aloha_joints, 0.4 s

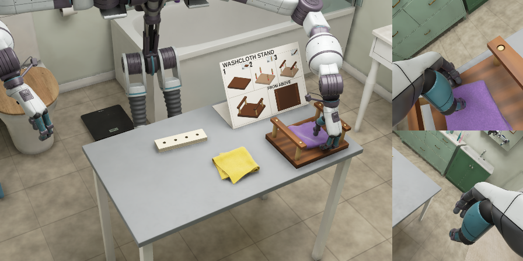R joints 92 93 -78 107 98 -53 -12, 579 -555 1118, 0 1 -100, 92 39 0, 41, tips 21 28 153, 34 89 154, 9 88 154. L joints 66 69 -66 88 68 -62 32, 655 535 865, -34 -6 -94, -92 -19 35, 42, tips 21 -26 153, 33 -88 154, 9 -90 154. Torso joints 530. Base. Camera 1981 -495 2221, -72 26 -64, 32 95 2
[1.151, 1.199, -1.151, 1.533, 1.179, -1.089, 0.565, 0.36, 0.021, -0.026, 0.153, 0.033, -0.088, 0.154, 0.009, -0.090, 0.154, 1.605, 1.629, -1.354, 1.867, 1.710, -0.917, -0.202, 0.34, 0.021, 0.028, 0.153, 0.034, 0.089, 0.154, 0.009, 0.088, 0.154, 0.530, 0.000, 0.000, 0.000]

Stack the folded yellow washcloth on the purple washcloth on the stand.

[1.157, 1.205, -1.146, 1.542, 1.183, -1.102, 0.566, 0.38, 0.021, -0.025, 0.153, 0.034, -0.091, 0.155, 0.009, -0.091, 0.154, 1.605, 1.630, -1.354, 1.867, 1.710, -0.916, -0.202, 0.34, 0.021, 0.028, 0.153, 0.034, 0.089, 0.154, 0.009, 0.088, 0.154, 0.530, 0.000, 0.000, 0.000]
